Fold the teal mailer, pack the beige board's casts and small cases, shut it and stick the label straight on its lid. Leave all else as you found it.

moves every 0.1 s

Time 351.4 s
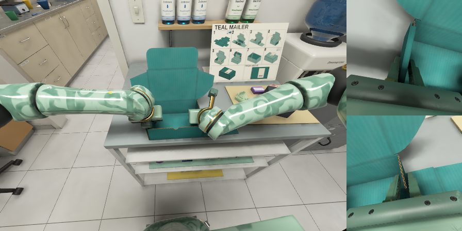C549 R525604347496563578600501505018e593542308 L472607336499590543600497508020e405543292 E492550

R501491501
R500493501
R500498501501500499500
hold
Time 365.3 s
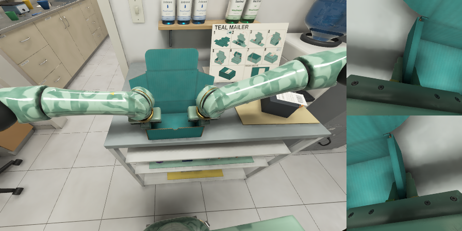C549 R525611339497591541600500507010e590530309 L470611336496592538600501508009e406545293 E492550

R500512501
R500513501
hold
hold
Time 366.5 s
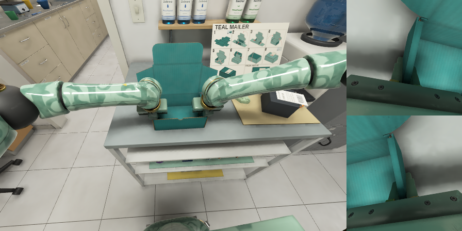C550 R531611352497591541600500507010e594531307 L477611349496592539600501507009e414546295 E492550

R519500540502502500500 L519502541502502500500
R518500540 L518502540
R516500536501501500500e498502501 L517501536
R514500531 L515501531
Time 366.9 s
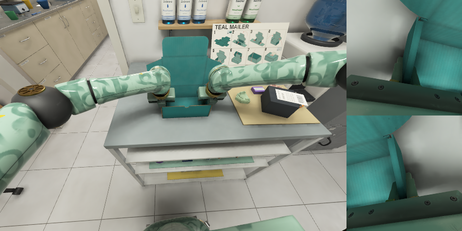C550 R538611368497591541600500506010e594533307 L484611365497592539600501506009e429549298 E492550

R510500522 L511501522502501500500
R506500513501501500510 L507501514502501500510
R503498507501501500509 L503500507
R501494502 L501496502502501500504
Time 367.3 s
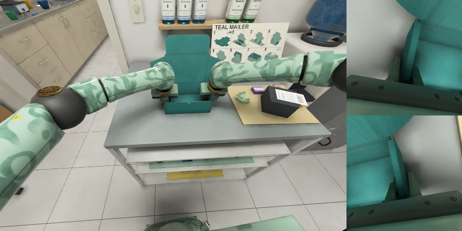C550 R541610373498591541600500505019e593534308 L486610370497592540600501505021e437550298 E492550

R500477498 L500478498
R501459493501500500504 L500458493
R501452488 L498450488e485469501
R501455485499501500512 L494454484500502500504e480469499
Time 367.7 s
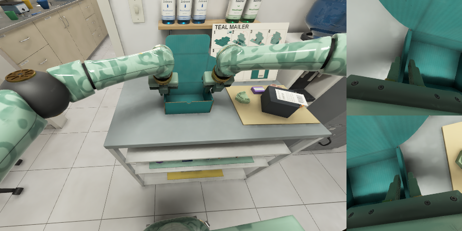C550 R541593369497590542600501505019e597526305 L486592367498591541600501504025e432541299 E492550

R502463476496502500500 L484465477498506499500
R503470465493504500521 L474477468497509497503
R503476456491505500500 L468485463497511496500
R503481452491506501509e509479485 L467489461497512497500
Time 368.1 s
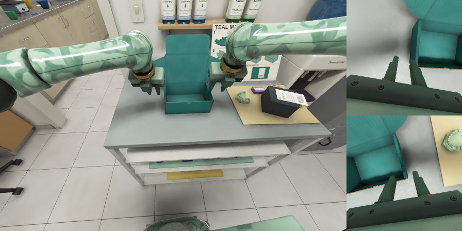C550 R542581353499594533600501499048e602517299 L475583352507592538599496490028e412534295 E492550

R504484452490506501500 L467490461497512497500
R504484452490506501510 L467490461497512497505
R503484451490506500500 L467491461497512497500
R503483451490506500509 L467491461497512497500
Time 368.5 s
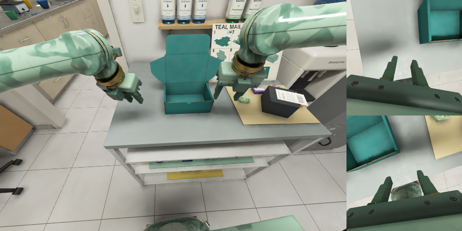C550 R543574332500598521599502490067e607509291 L461579335518592533596491472033e391534283 E492550

R503483451489505501500 L466491461497512497500
R503484451489506501509 L466491461497513497504
R503484451490506501500e510495485 L467491461497513497500
R503484454491505501500e509497486 L467490461497512497503
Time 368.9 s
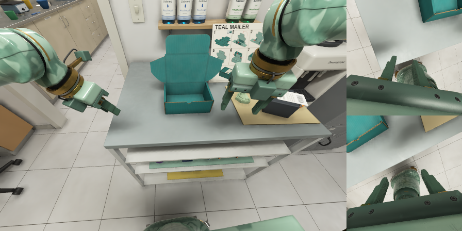C550 R545566311499600507598502482077e612505283 L446575318528592526588486455040e374536265 E492550

R502490472493503500500e505497492 L467490460497512497500
R501497490 L466491460496512497500
L466491461496512497500
L467490461497513497505
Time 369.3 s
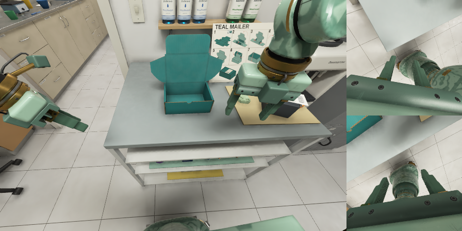C550 R545565306499600502598501480077e613504281 L431570301537592516578480441045e363536244 E492550

L467490460497513497500
L468490463497511497500
L480494478498507498500
L494498493
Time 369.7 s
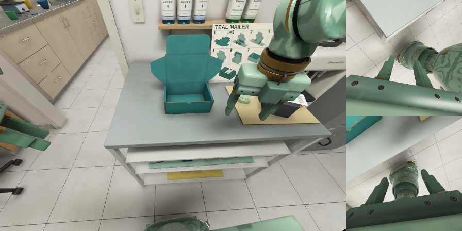C550 R545565306500600502598501480077e613504282 L421567289542590509568476431045e360536226 E492550

R500500500
hold
hold
hold
R500499499 L500500499
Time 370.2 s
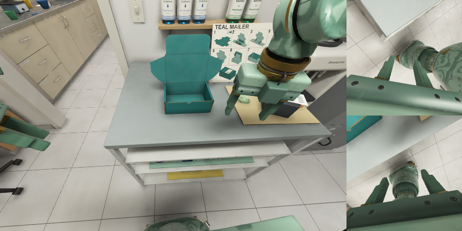C550 R545565306500600502598501480077e613504281 L421567289541591509568475431045e360536226 E492550

hold
R500499499
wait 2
B501497499
B506488496
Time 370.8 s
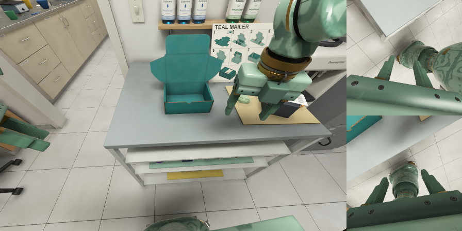C550 R545564306500600502598501480077e613504281 L421567288542591509568475431045e360536226 E492550

B511475492
B516464488
B520456486
B522452485
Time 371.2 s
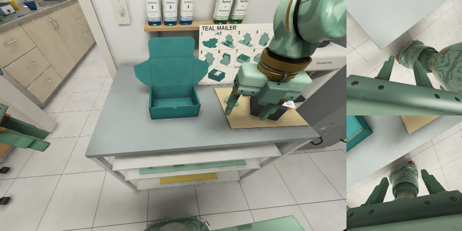C550 R545564306500600502598501480077e613504281 L421567288542591509568475431045e360536226 E492550

B522451485
B520454485
B517461487
R499499498 B513471490
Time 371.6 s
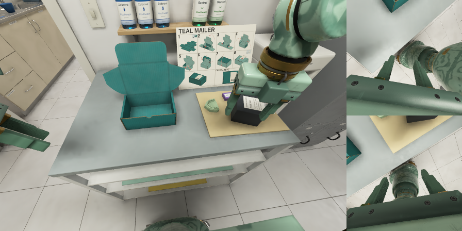C550 R545565306499600502598501480077e612504281 L421567288541591508568475431045e359536225 E492550

B508483495
hold
hold
hold
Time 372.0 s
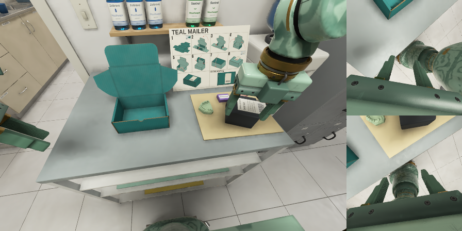C550 R545564306499600502598501480077e613504281 L421567288541591508568475431045e360536226 E492550

hold
hold
hold
hold
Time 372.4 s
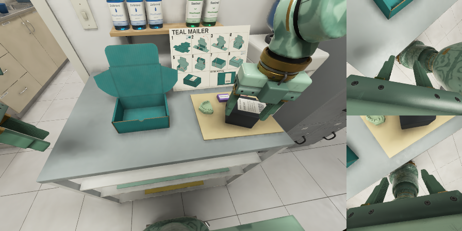C550 R545565306500600502598501480077e613504281 L421567288541591508568475431045e360536226 E492550

R498505512501487500500
R496510524502474501503
R495512528502470501500
R495512528503469501500
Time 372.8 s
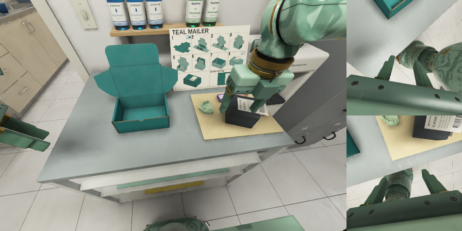C550 R544568314498600504599502511080e612509286 L421567288541591508568475431045e360536225 E492550

R495512528503469501500
R495512528503470501500
R495512528503470501500
R495512528502470501503
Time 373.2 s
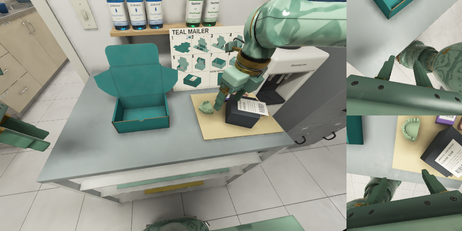C550 R541573327494600506584501555080e609517292 L421567288541591509568475431045e360536225 E492550

R494512528502470502500
R494512528502469502505
R495511527502469503500
R495511528502470503508
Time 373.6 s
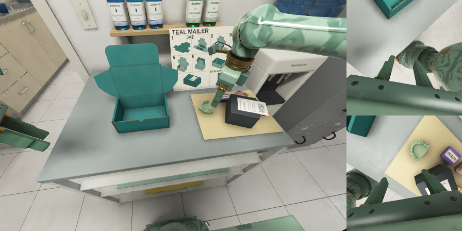C550 R539579340489599504549502587081e606525298 L421567288541591509568475431045e360536225 E492550

R495512528502470503500
R495512528502470503500
R495511528502470503500
R495510525502472502500
